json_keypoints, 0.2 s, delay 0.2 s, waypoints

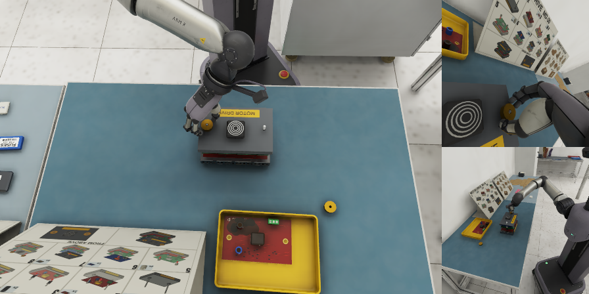R 407 -381 123, 0 0 -100, 13 -99 0, 31, tips 12 17 105, 20 60 105, 5 61 105, -9 36 47. Base. Camera 711 -471 775, -34 13 -93, 47 88 -5
{"arm": {"points": [406.8, -382.0, 243.5, 403.5, -356.1, 123.6, 410.3, -406.6, 123.4], "thumb": [12.2, 16.9, 104.6], "index": [19.7, 60.0, 105.1], "middle": [5.1, 60.9, 105.4], "ring": [-8.5, 36.0, 47.2]}, "base": [0.0, 0.0, 0.000]}

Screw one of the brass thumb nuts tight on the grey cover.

{"arm": {"points": [408.6, -379.6, 243.0, 389.4, -362.2, 123.0, 427.7, -396.9, 123.0], "thumb": [12.1, 16.9, 104.6], "index": [19.7, 61.1, 105.1], "middle": [5.1, 61.3, 105.4], "ring": [-8.5, 34.0, 52.1]}, "base": [0.1, 0.1, 0.000]}
